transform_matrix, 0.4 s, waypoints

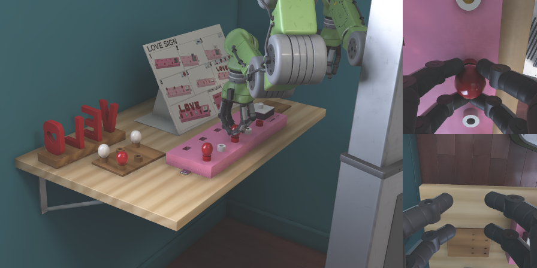R 405 -408 175, 0 0 -100, -35 94 0, 30, tips 18 -23 146, 18 23 147, -18 23 146, -18 -23 147. L 391 12 75, 0 1 -100, -97 -25 0, 11, tips 19 13 146, 18 -14 146, -18 -7 146, -18 6 146. Base. Camera -723 1113 732, 69 -60 -40, -64 -76 4
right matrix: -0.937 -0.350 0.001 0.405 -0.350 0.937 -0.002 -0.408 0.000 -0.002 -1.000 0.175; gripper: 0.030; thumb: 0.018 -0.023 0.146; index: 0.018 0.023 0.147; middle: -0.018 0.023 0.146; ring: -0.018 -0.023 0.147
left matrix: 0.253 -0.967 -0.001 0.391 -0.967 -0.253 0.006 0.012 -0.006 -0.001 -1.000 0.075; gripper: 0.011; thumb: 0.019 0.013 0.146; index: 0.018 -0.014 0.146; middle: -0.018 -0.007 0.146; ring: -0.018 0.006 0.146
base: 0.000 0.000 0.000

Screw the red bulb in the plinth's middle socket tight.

right matrix: -0.936 -0.353 0.002 0.405 -0.353 0.936 0.001 -0.408 -0.002 0.000 -1.000 0.175; thumb: 0.018 -0.024 0.146; index: 0.018 0.022 0.147; ring: -0.018 -0.024 0.146
left matrix: 0.259 -0.966 -0.001 0.391 -0.966 -0.259 0.004 0.012 -0.004 0.000 -1.000 0.075; gripper: 0.015; thumb: 0.019 0.015 0.146; index: 0.018 -0.016 0.147; middle: -0.018 -0.009 0.147; ring: -0.018 0.009 0.146
